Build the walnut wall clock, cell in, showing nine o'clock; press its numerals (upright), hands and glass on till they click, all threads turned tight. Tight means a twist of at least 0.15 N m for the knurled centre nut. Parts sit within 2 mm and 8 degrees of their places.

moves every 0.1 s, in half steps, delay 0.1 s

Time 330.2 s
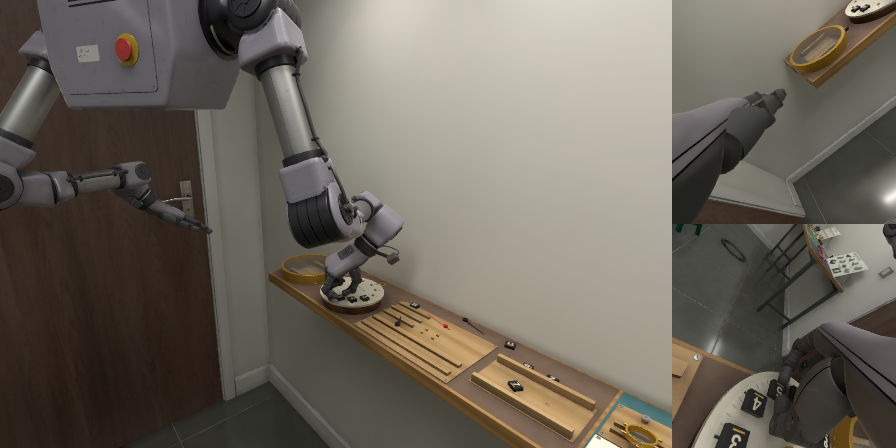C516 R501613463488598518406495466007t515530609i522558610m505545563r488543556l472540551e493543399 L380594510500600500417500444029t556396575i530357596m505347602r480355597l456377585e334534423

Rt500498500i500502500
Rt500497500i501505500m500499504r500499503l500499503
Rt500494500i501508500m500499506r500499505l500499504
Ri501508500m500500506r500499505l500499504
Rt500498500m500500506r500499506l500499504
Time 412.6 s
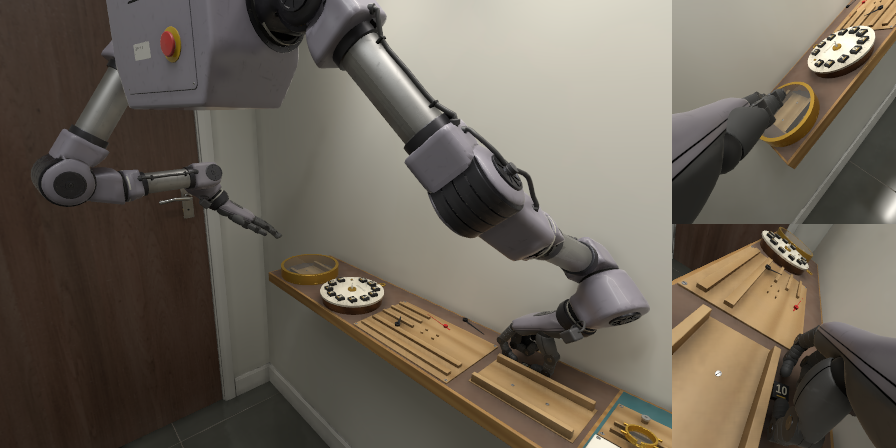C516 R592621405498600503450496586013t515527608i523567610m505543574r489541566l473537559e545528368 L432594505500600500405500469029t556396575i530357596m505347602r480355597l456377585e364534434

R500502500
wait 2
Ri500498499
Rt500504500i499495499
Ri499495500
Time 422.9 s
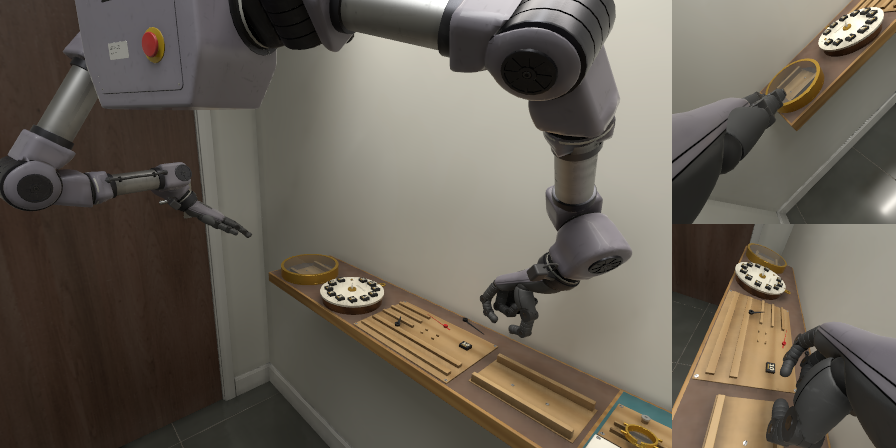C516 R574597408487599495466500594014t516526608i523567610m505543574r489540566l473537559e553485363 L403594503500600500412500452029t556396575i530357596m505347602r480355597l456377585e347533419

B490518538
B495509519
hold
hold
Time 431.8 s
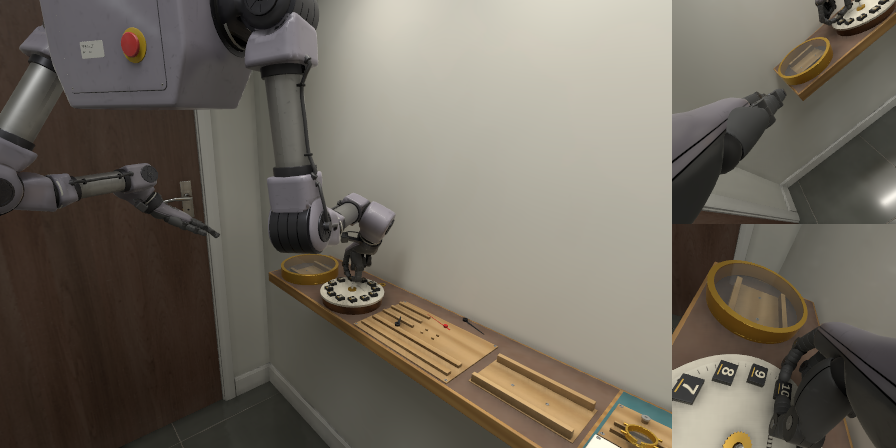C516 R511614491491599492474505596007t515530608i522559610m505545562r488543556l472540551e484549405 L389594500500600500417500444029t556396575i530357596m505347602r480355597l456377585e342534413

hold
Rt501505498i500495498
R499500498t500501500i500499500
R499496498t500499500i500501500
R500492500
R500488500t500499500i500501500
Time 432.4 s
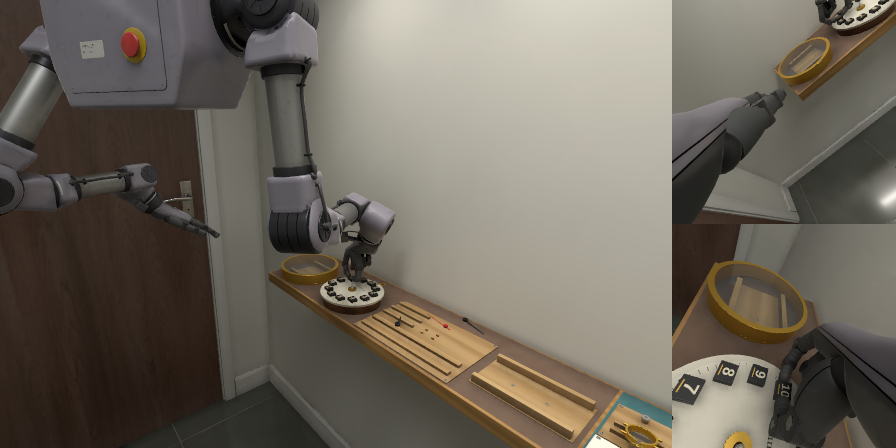C516 R511614491491599492474505596009t515529608i522560610m505545562r488543556l472540551e484549404 L389594500500600500417500444029t556396575i530357596m505347602r480355597l456377585e342534413

R500484500t500498500i500502500
R500488500t500496500i500506500m500499505r500498504l500498504
Rt500497500m500498507r500499505l500499504
Rt500499500m500498507r500499505l500499505
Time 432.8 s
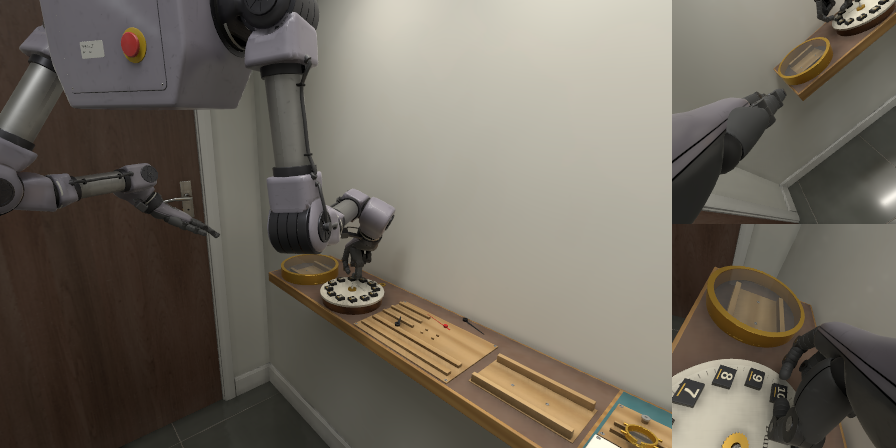C516 R511612491492599492474506596014t515526608i523565610m505544567r488541559l473539554e484549404 L389594500500600500417500444029t556396575i530357596m505347602r480355597l456377585e342534413

Rm500500506r500499506l500499505
Rt501502500i500498500m500500505r500498506l500499505
R500500500501494497500t500505500i499495500r500499504
R500500500503488497500i499494500m500500502
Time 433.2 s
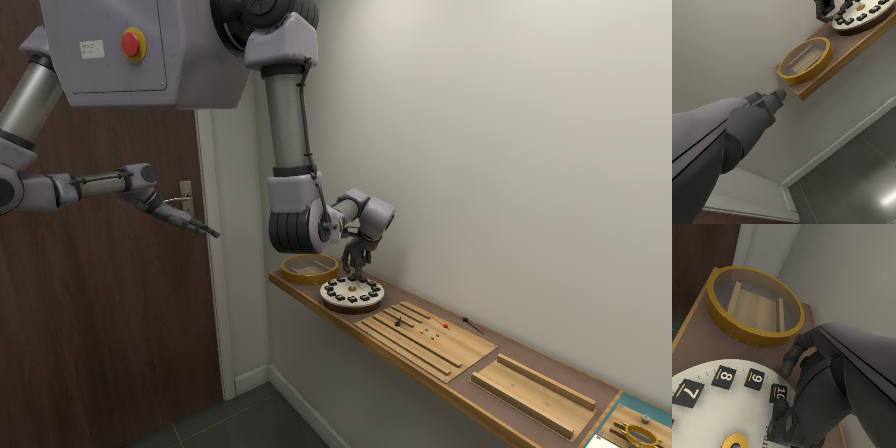C516 R511612491492599492472505596011t516528608i522564610m505543573r489540566l473538559e484549404 L389594500500600500417500444029t556396575i530357596m505347602r480355597l456377585e342534413

R500500500505480496500i500494499
R500502500507474496500t500502500i499494499
R498502501507470496500t500502500i499495500
R497500499507468496500t500502500i499495500
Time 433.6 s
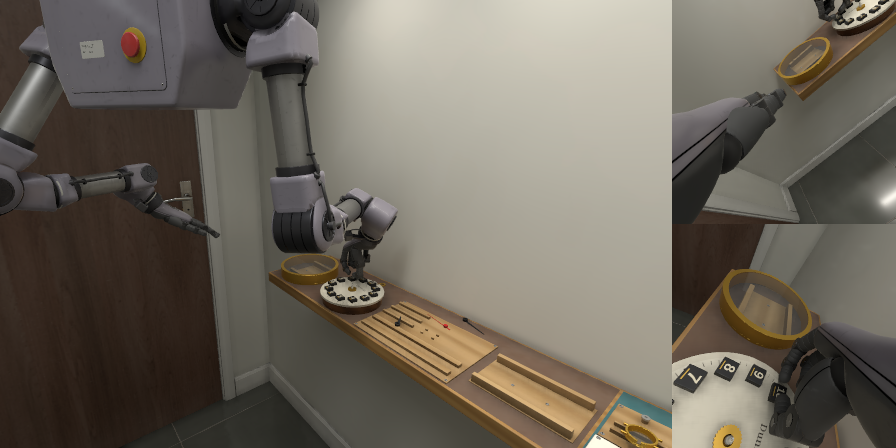C516 R511612492496600495459503591004t515532608i522557609m505543574r489540566l473538560e486549404 L389594500500600500417500444029t556396575i530357596m505347602r480355597l456377585e342534413

R497500499507470496500t500503500i499495500
R499500498505476496500t500504500i499495500
R500500500503482497500t500504500
R500500500504486499500t500505500i500498500
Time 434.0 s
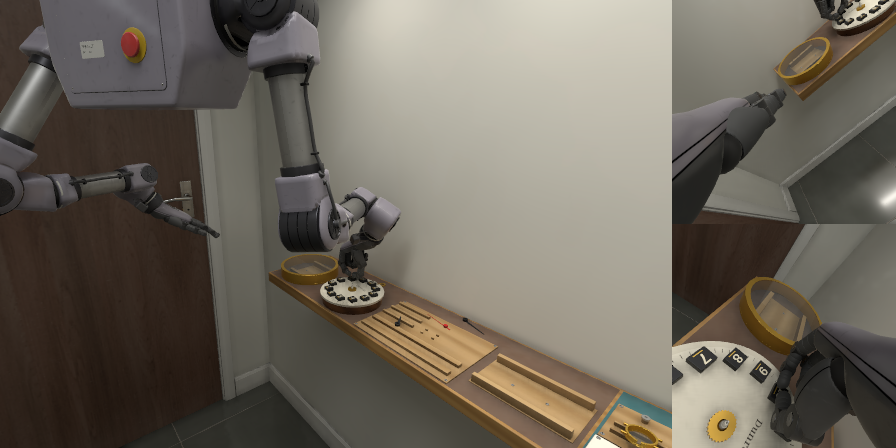C516 R511612491500600499442501581000t515535609i521551610m505543574r489540566l473538560e488549405 L389594500500600500417500444029t556396575i530357596m505347602r480355597l456377585e342534413

R500500500502492499500t500505500
Rt500505500
Rt500505500
Rt501502498i500497498m500500499r500500499l500500499
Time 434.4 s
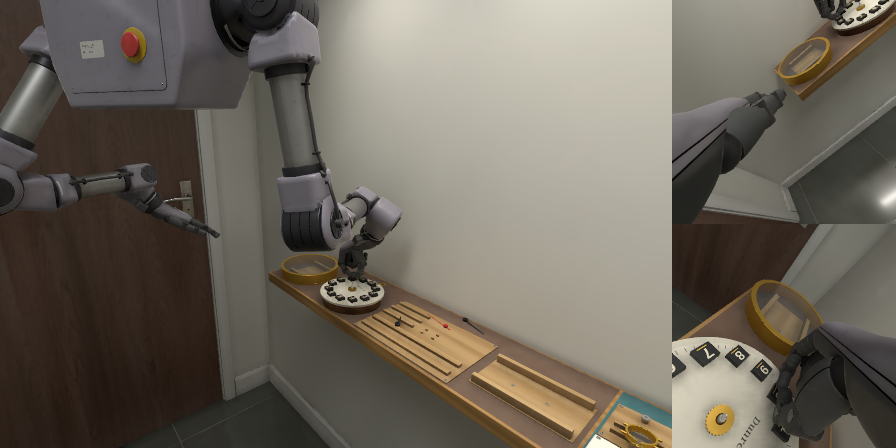C516 R511612492500600500438500578000t515540609i521551610m505543574r489540566l473538560e489549406 L389594500500600500417500444029t556396575i530357596m505347602r480355597l456377585e342534413

R500502500t501502498m500500497r500500497l500500498
R501506502l500500497
R499512503m500500497r500500497
R499518503m500500497r500501498l500500498
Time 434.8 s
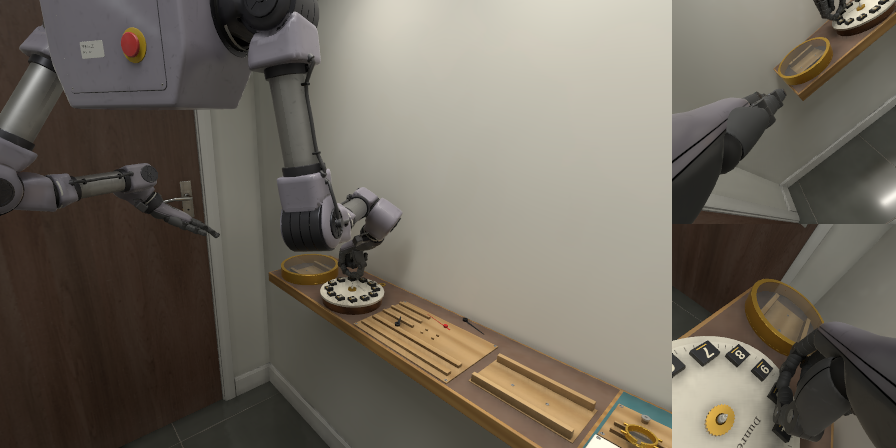C516 R511613492500600500438500579000t515540608i521550609m505544571r489540563l473538557e489549406 L389594500500600500417500444029t556396575i530357596m505347602r480355597l456377585e342534413

R500522500r500501498l500501498
R499524498t501505499i500495498m500500498
R499526496t501508498i499493497m500500497r500501498l500501498
Rm500500497r500501497l500501498
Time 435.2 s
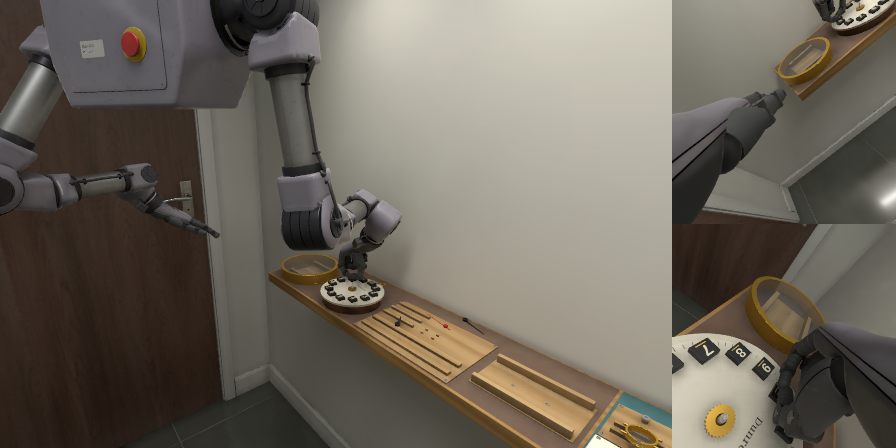C516 R511614492500600501438500579000t516540606i521549607m505544568r488541561l473539555e489549407 L389594500500600500417500444029t556396575i530357596m505347602r480355597l456377585e342533413

R498520494m500500497l500501498
R498506494m500500497r500501497l500501498
R498492494
R498490494m500501498r500501498l500500498
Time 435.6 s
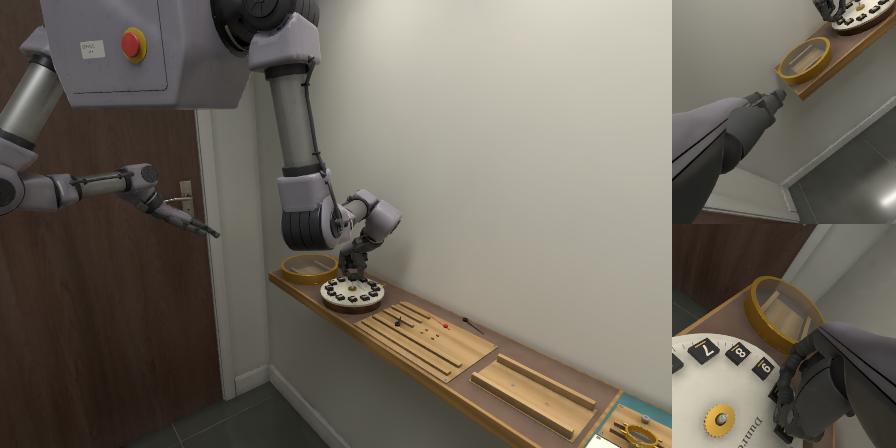C516 R511613492500600500438500579000t515541608i521549609m505544564r488543557l472540552e489549407 L389594500500600500417500444029t556396575i530357596m505347602r480355597l456377585e342534413

hold
Rm500501499l500500499
hold
R506498498
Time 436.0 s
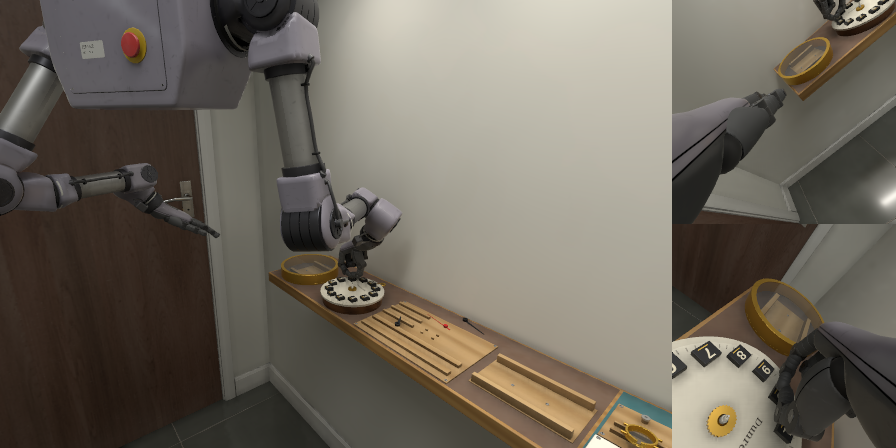C516 R511612492500600500438500579000t515541608i521549609m505545563r488543556l472540551e489549406 L389593500500600500417500444029t556396575i530357596m505347602r480355597l456377585e342534413

R530498494
R551496489
R545502489t502505498i500495497m500501499r500500499l500501499
R521510493t501501499i500499499m500500501r500499500l500501500
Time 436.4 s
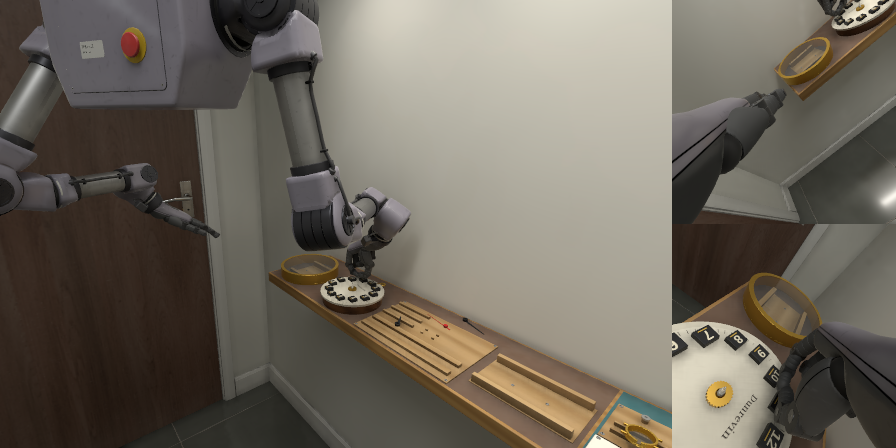C516 R519612490500600500438500579000t515541608i521549609m505545562r488543556l472540551e496548405 L389594500500600500417500444029t556396575i530357596m505347602r480355597l456377585e342533413

R501520497m500499502r500499502l500499502
R500522500t501501499i500499499m500499504r500499503l500498503
R499526498t501504499i500497499r500499503l500498503
R499524498t501507498i499494498m500500501r500500501l500500501
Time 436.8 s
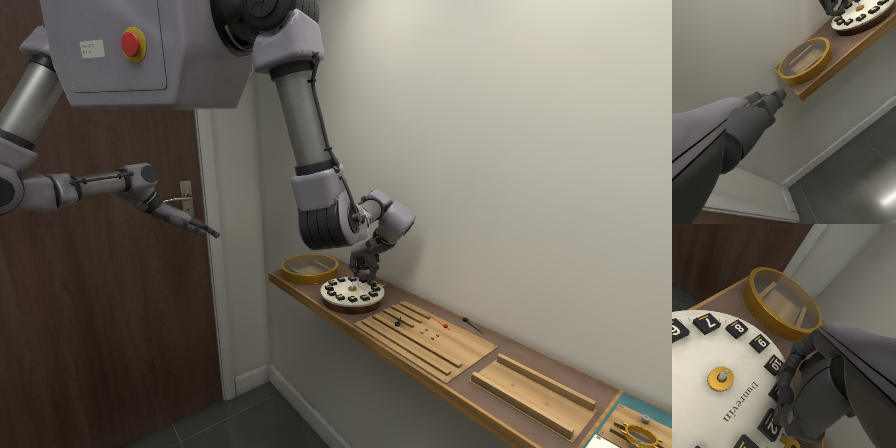C516 R519614490500600500438500579000t515540606i521549607m505544565r488542558l472539553e497547405 L389594500500600500417500444029t556396575i530357596m505347602r480355597l456377585e342533413

R499508496m500500499r500500499l500501499
R499494496m500500498r500501498l500501498
R499490496t501508498m500501498r500501498
R503488495m500501498
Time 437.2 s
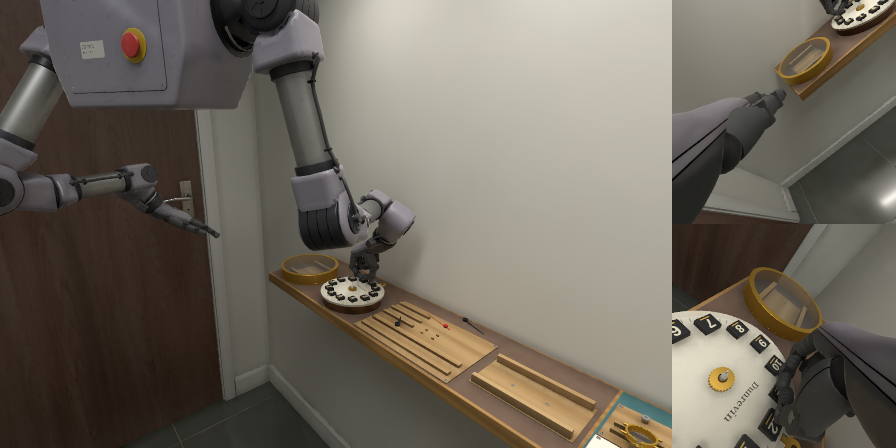C516 R519613490500600500438500579000t515541607i521549609m505544564r488542557l472540552e497548405 L389594500500600500417500444029t556396575i530357596m505347602r480355597l456377585e342534413

R519492481t502507497l500500499
R534498463m500500499r500500499
R531504465
R515510482
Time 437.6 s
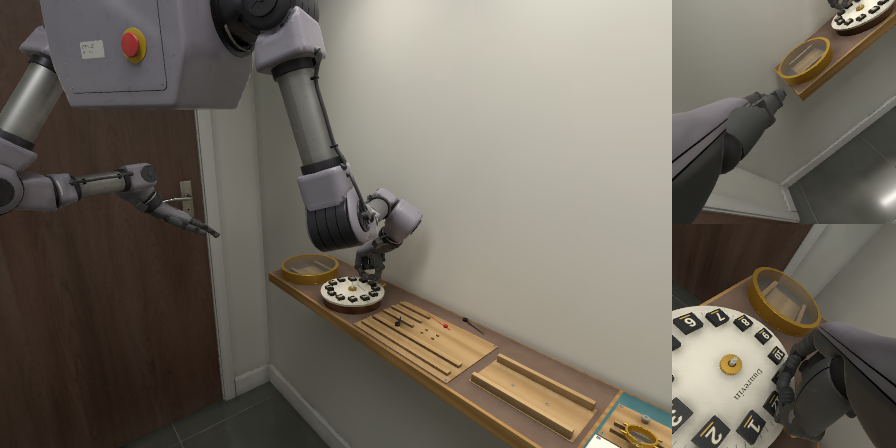C516 R524612485500600500438500579000t514541608i521549609m505545563r488543556l472540551e501546401 L389594500500600500417500444029t556396575i530357596m505347602r480355597l456377585e342534413

R499518498
R498524501t502505498i500496497m500500499r500501499l500501499
R499526498t502503500i500498499m500500501r500500501l500501500
Rt502505499i500495498l500500501
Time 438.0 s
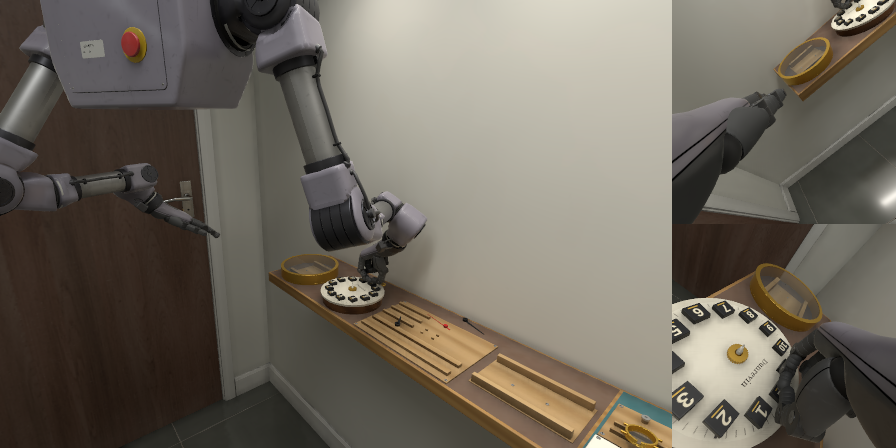C516 R524614484500600500438500579000t514541606i521549607m505545562r488543555l472541550e502545400 L389594500500600500417500444029t556396575i530357596m505347602r480355597l456377585e342533413

R499510498t502507499i499494498
R499496496
R499490498m500500499
R501488496r500500499l500500499
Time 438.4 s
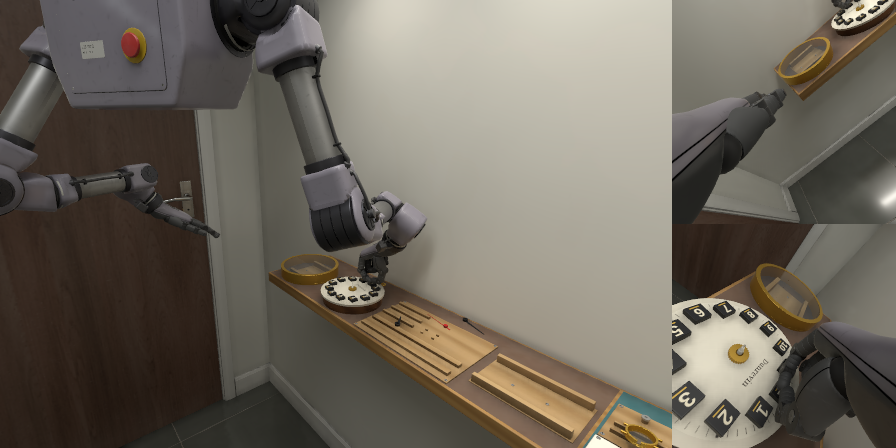C516 R524613484500600500438500579000t514542608i521549609m505545563r488543556l472540552e503545399 L389594500500600500417500444029t556396575i530357596m505347602r480355597l456377585e342534413

R506492473
R511498450
R508504455
R505510482
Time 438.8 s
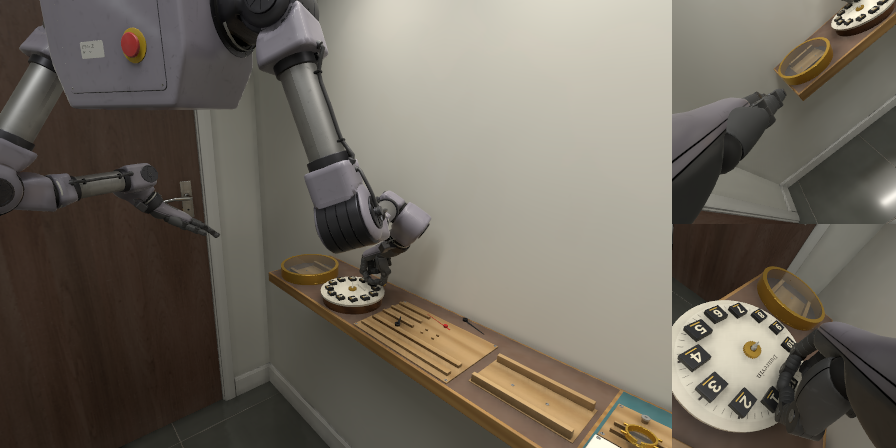C516 R526612476500600500438500579000t514542608i521549609m505545563r488543556l472540551e506543392 L389594500500600500417500444029t556396575i530357596m505347602r480355597l456377585e342534413

R499518498
R498524501t502504498i500495497m500500499r500501499l500501499
R499526498t502506497i499494496
Rl500500501
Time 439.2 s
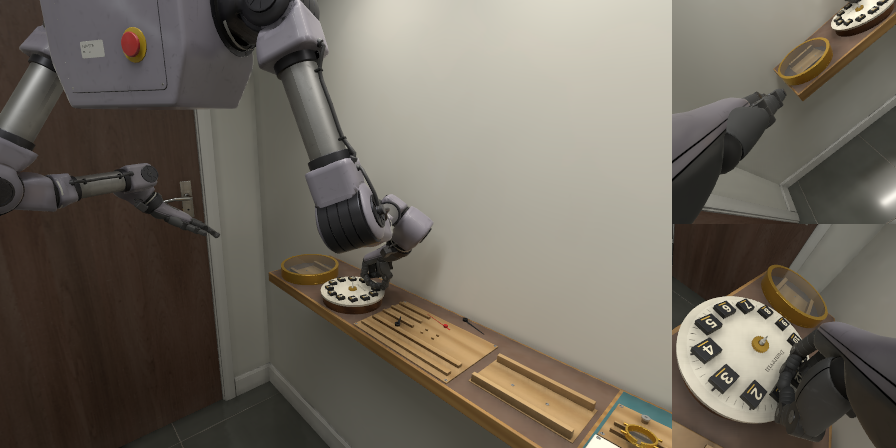C516 R526614476500600500438500579000t514541606i521549607m505545562r488543555l472541550e505543392 L389594500500600500417500444029t556396575i530357596m505347602r480355597l456377585e342533413

R499510498m500500501r500500501l500500501
R499494498
R499490498
R498488494
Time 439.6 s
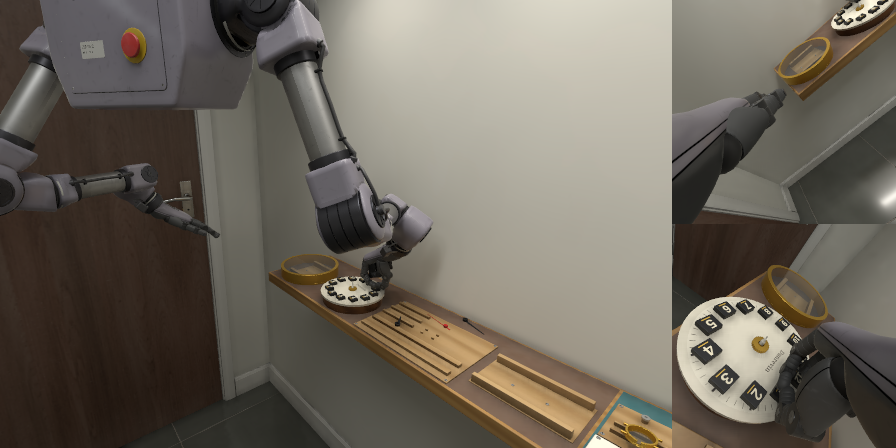C516 R526613476500600500438500579000t514541607i521549608m505545563r488544556l472541551e506543392 L389594500500600500417500444029t556396575i530357596m505347602r480355597l456377585e342534413

R491492473
R484498452
R486504456
R493510479
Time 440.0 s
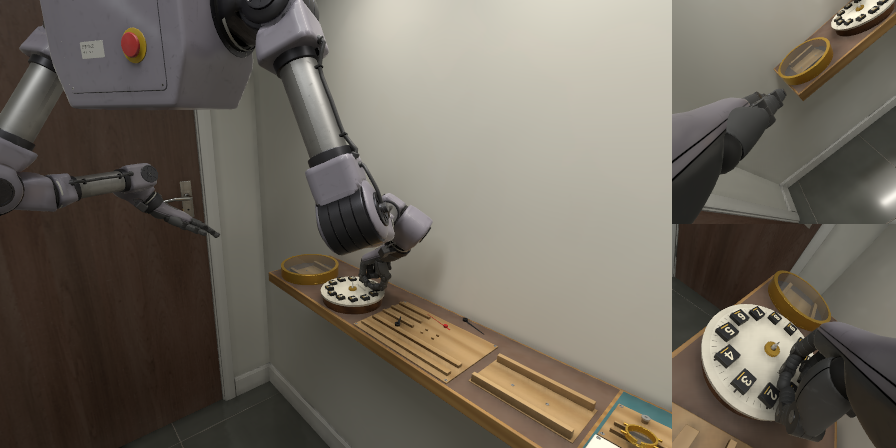C516 R524612469500600500438500579000t514541607i521549608m505545563r488544556l472541551e506540383 L389594500500600500417500444029t556396575i530357596m505347602r480355597l456377585e342534413

R497518499
R498526501
R499524498t502505499i499495498m500500499r500500499l500500499
Rt502507499i499494498
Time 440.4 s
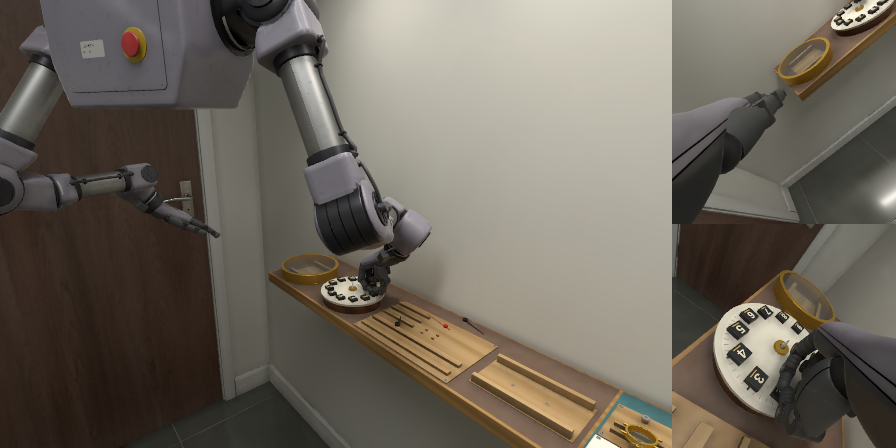C516 R524614469500600501438500579000t514541606i521549607m505545563r488544556l472541551e505540384 L389594500500600500417500444029t556396575i530357596m505347602r480355597l456377585e342533413

R499508496
R499496496r500499501l500500501
R499490498m500500501
R496490495
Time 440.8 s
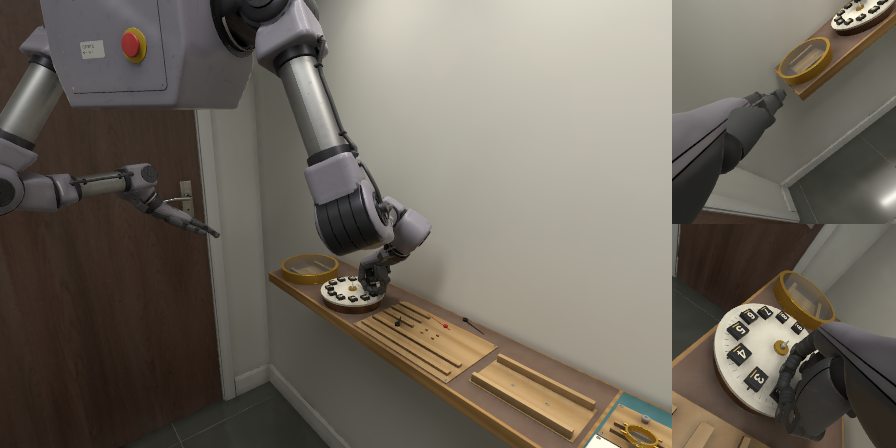C516 R524613468500600500438500579000t514542608i521549609m505545562r488543556l472541551e506540383 L389594500500600500417500444029t556396575i530357596m505347602r480355597l456377585e342534413

R479492482t503506497i500495496
R463498466t503505497l500499500
R467504469
R483510487t502506497i499494496
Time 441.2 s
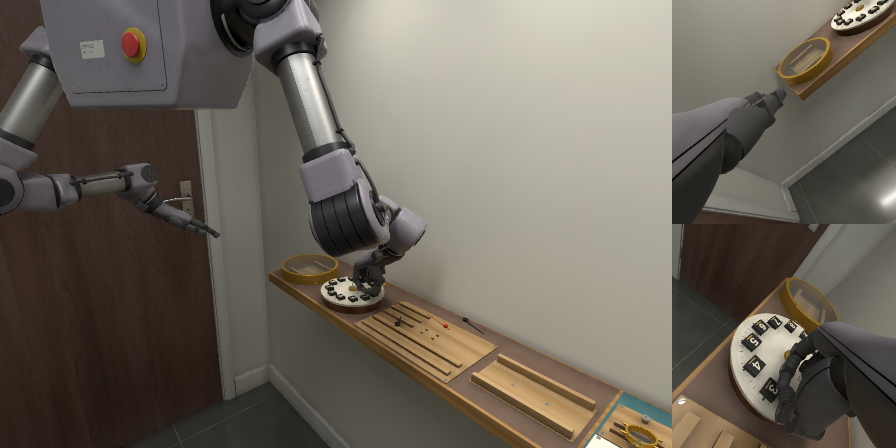C516 R519612464500600500438500579000t514542608i521549609m505545563r488543556l472540551e504539379 L389594500500600500417500444029t556396575i530357596m505347602r480355597l456377585e342534413

R496518499
R500524500
R499526498t502505499i499495498m500500499r500501499l500501499
Rt502507498i499494497
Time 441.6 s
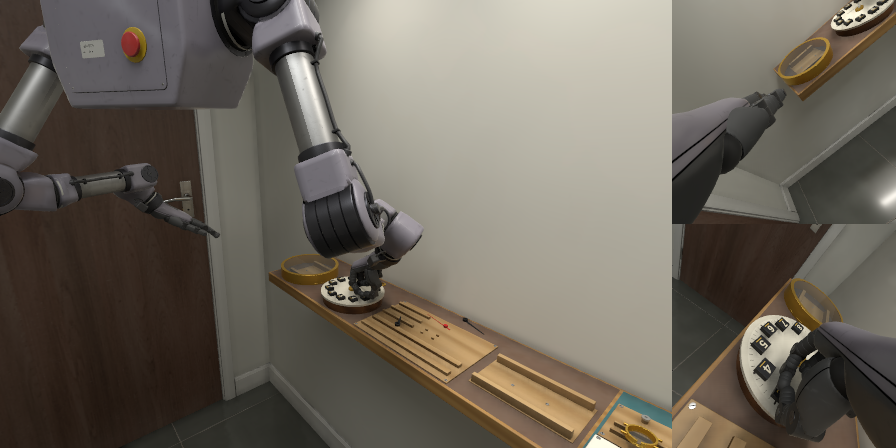C516 R518614463500600500438500579000t514541606i521549607m505545563r488543556l472540551e501539377 L389594500500600500417500444029t556396575i530357596m505347602r480355597l456377585e342533413

R499510498
R501496497
R501490497l500500501
R495488497m500500501r500499501
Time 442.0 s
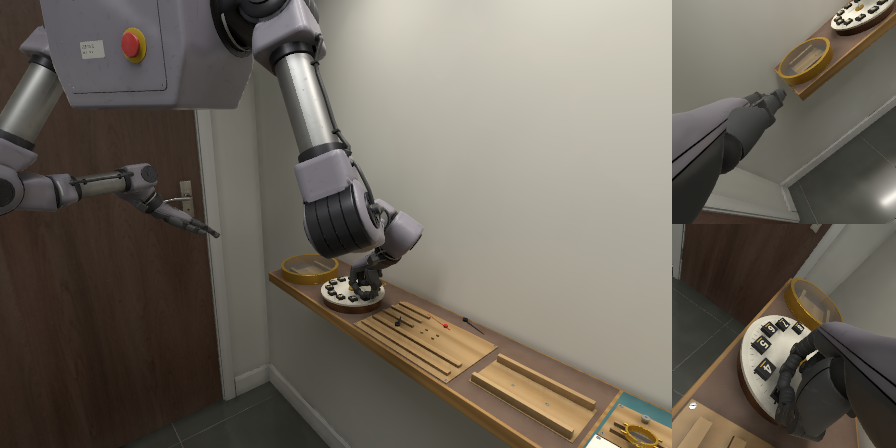C516 R518613463500600500438500579000t514542607i521549608m505545562r488544555l472541550e502539377 L389594500500600500417500444029t556396575i530357596m505347602r480355597l456377585e342534413

R473492494
R450498489
R456504489
R480510496
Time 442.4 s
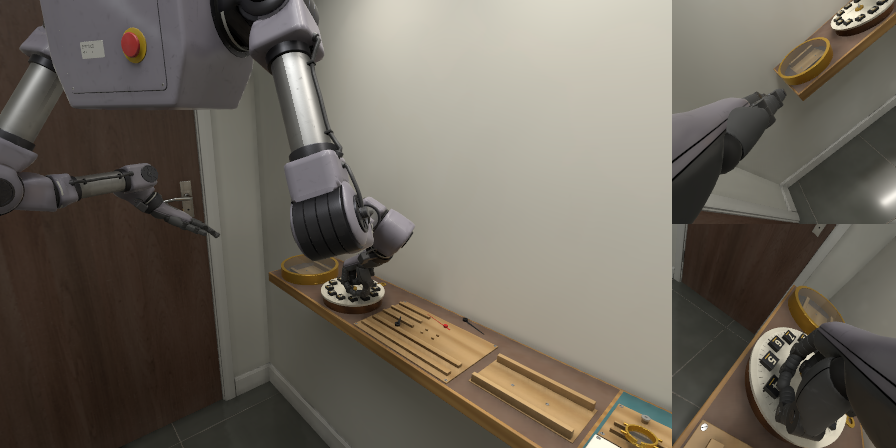C516 R510612461500600500438500579000t514542607i521549609m505545563r488543556l472541551e495540374 L389593500500600500417500444029t556396575i530357596m505347602r480355597l456377585e342534413

R498518501
R499524503t502504499i499495498m500500499r500501499l500500499
R498524501t502502500i500497499m500499500r500501500l500499500
R499524498t503505499i500495498m500499501r500500501l500499501
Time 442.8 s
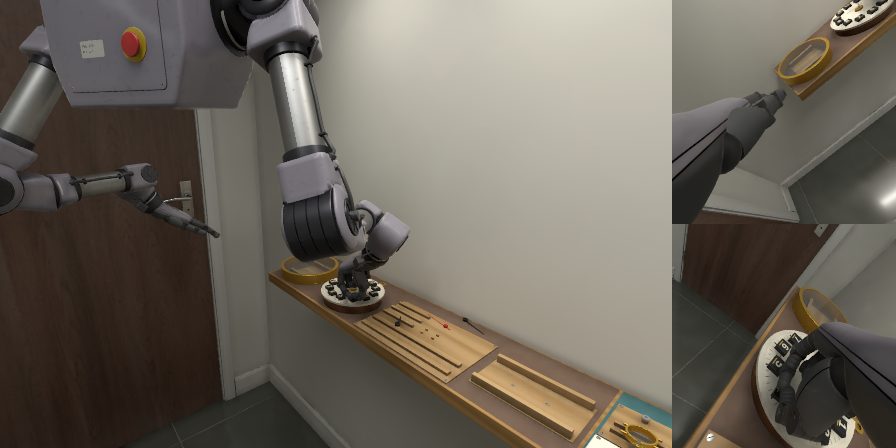C516 R510614461500600500438500579000t514541606i521548607m505545562r488543555l472541551e494540375 L389594500500600500417500444029t556396575i530357596m505347602r480355597l456377585e342533413

R499510498t503507499i500495498m500500501
R499494496r500499500
R499490496l500500499
R499490498m500500499r500500499
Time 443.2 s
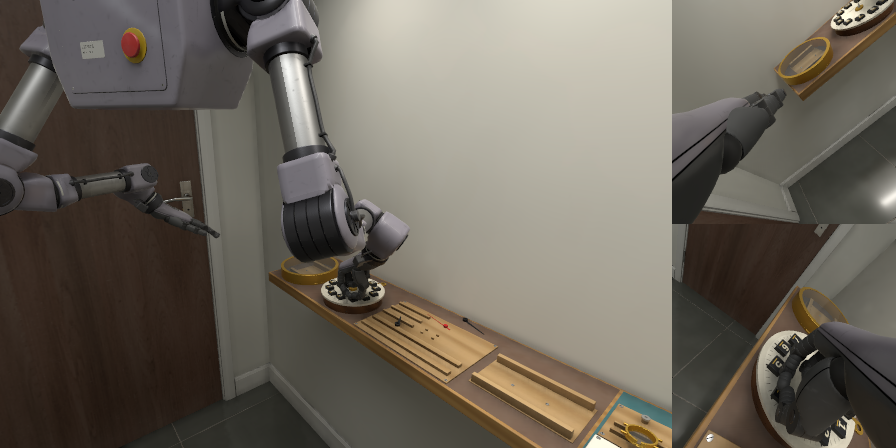C516 R510613461500600500438500579000t514542608i521549609m505545563r488543556l472540552e494540375 L389594500500600500417500444029t556396575i530357596m505347602r480355597l456377585e342534413

R503492501i500494496
R501496502
hold
hold
R474500511
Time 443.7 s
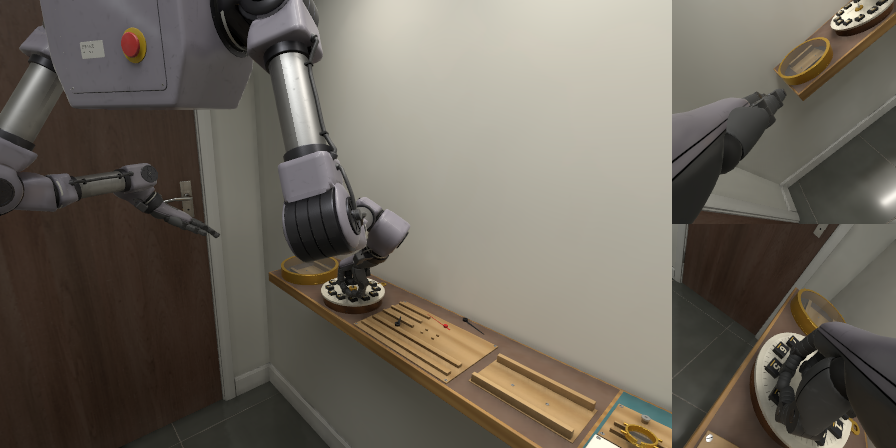C516 R510612461500600500438500579000t514542608i521549609m505545562r488543556l472540551e495540374 L389593500500600500417500444029t556396575i530357596m505347602r480355597l456377585e342534413

R452500520t502504498i499495497m500501499r500501499l500501499
R456504519t502500499i500499499m500500501r500500501l500501500
R482510508t501500499m500499503r500499502l500499502
R500518500i500500499m500499504r500498503l500499503
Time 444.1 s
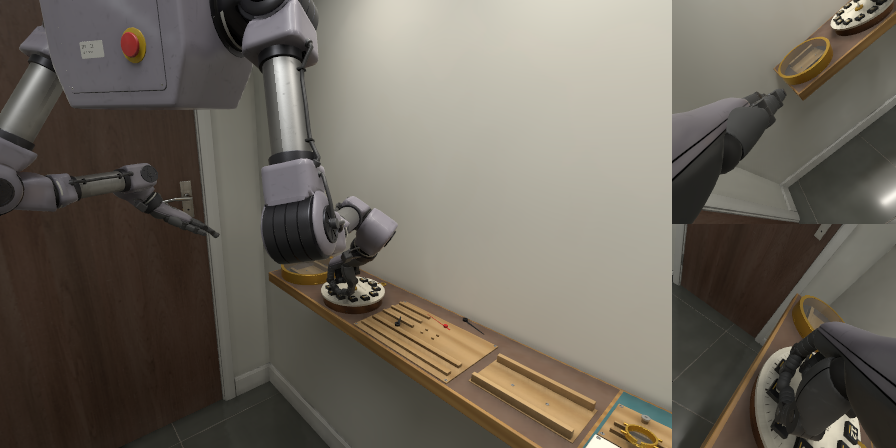C516 R503612464500600500438500579000t514541608i521549609m505545562r488543555l472541550e486542377 L388593500500600500417500444029t556396575i530357596m505347602r480355597l456377585e342534413

R500524500m500499503r500499503l500499503
R498524501t501503500i500498500m500500503r500499503l500499502
R499524498t502506499i500496499m500500501r500500501
R499508498t502507499i500495499m500501499r500501499l500500499
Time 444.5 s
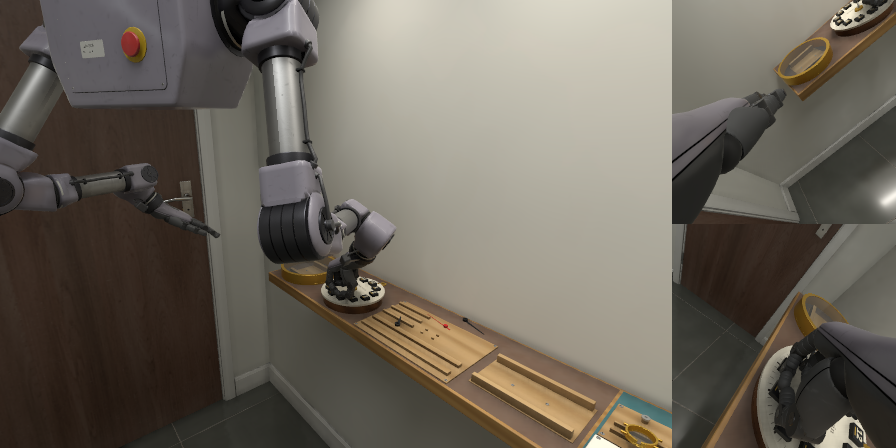C516 R503614465500600500438500579000t514540606i521549607m505544567r488541559l473539554e485543379 L389594500500600500417500444029t556396575i530357596m505347602r480355597l456377585e342533413

R499494498m500500497r500501498l500501498
R497490499t502508499i499494498m500500497r500501497
R496488501l500501498
R480492521m500501498
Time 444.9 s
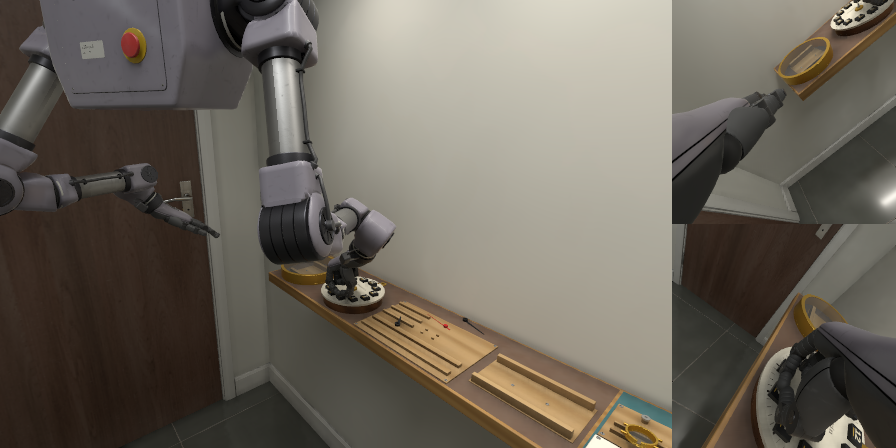C516 R503613464500600500438500579000t514541607i521549609m505544565r488542558l472540552e486543378 L389594500500600500417500444029t556396575i530357596m505347602r480355597l456377585e342534413

R466498537t503506497
R469504533
R486510515
R499518503
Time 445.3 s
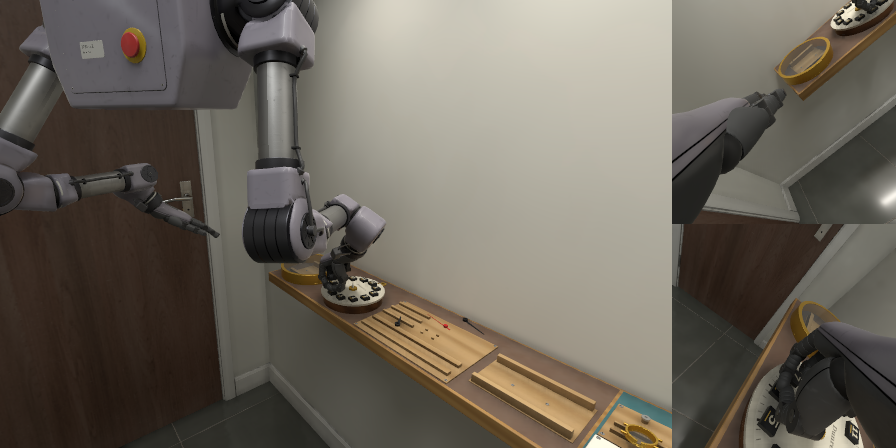C516 R497612470500600500438500579000t514542608i521549609m505545563r488543556l472540551e478545383 L389593501500600500417500444029t556396575i530357596m505347602r480355597l456377585e342534413

R501524502
R500526500
hold
R501510497
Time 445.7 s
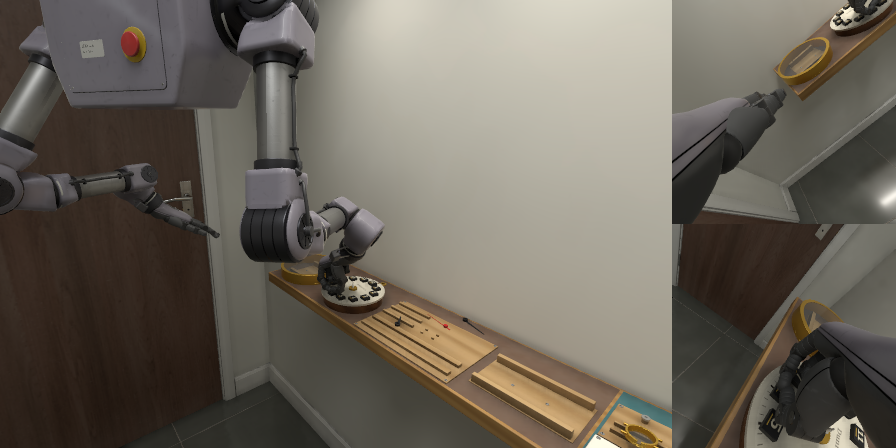C516 R497614470500600500438500579000t514541606i521548607m505545563r488543556l472540551e477545385 L389594500500600500417500444029t556396575i530357596m505347602r480355597l456377585e342533413

R501496497
R501490497
R499488504
R495492529
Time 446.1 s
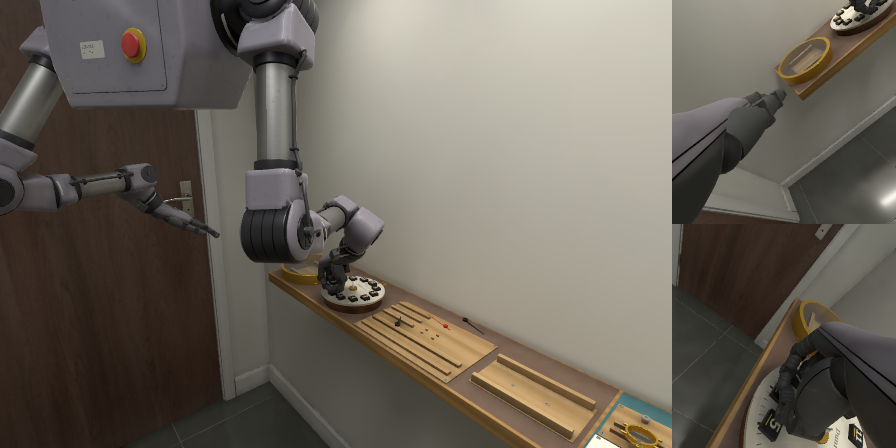C516 R497613470500600500438500579000t514542607i521549609m505545563r488543556l472540551e478546384 L389594500500600500417500444029t556396575i530357596m505347602r480355597l456377585e342534413

R489496550
R489502544
R496510520
R501520502
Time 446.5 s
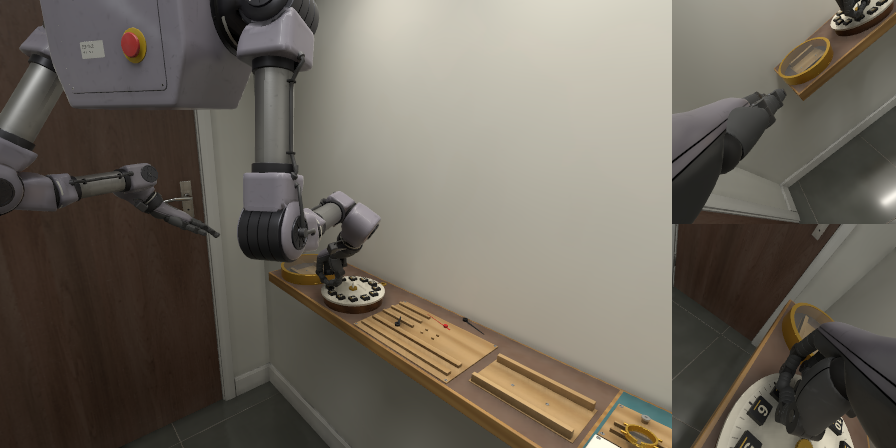C516 R495612478500600500438500579000t514542608i521549609m505545563r488543556l472540551e475548392 L389593501500600500417500444029t556396575i530357596m505347602r480355597l456377585e342534413

R500524500t502504498i500496497m500500499r500501499l500501499
R500526500t502503500i500498499m500500501l500500501
Rt502506499i499495498r500499501
R499508498t502507499r500499501
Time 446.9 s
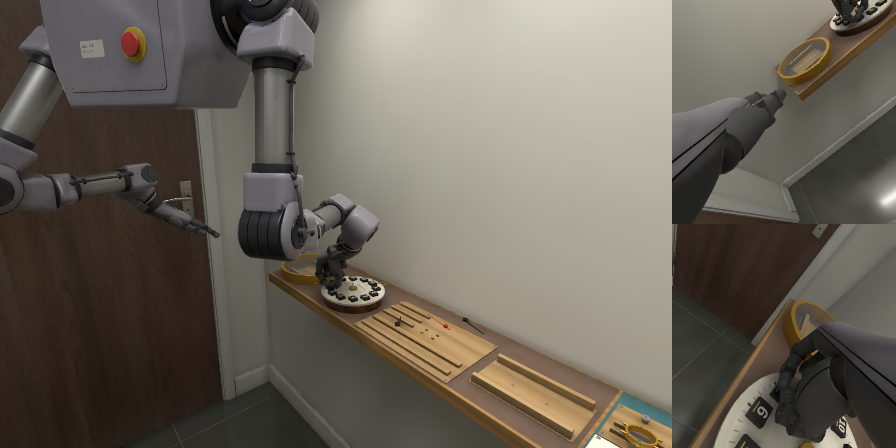C516 R495614478500600500438500579000t514541606i521549607m505545563r488544555l472540551e474548393 L389594500500600500417500444029t556396575i530357596m505347602r480355597l456377585e342533413

R499494498
R499490498m500500499l500500499
R501488504i500494496
R509492527r500501499
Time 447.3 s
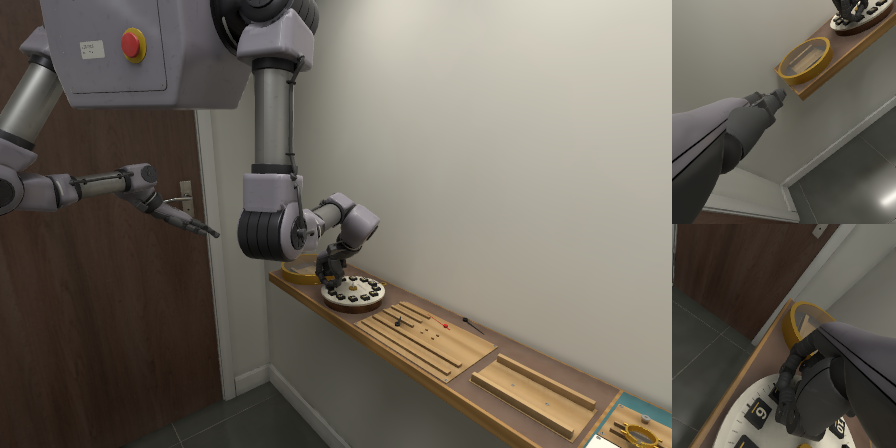C516 R495613478500600500438500579000t514542607i521549609m505545563r488542556l472540552e474548393 L389594500500600500417500444029t556396575i530357596m505347602r480355597l456377585e342534413

R516496549
R514502542
R507510521
R501520502
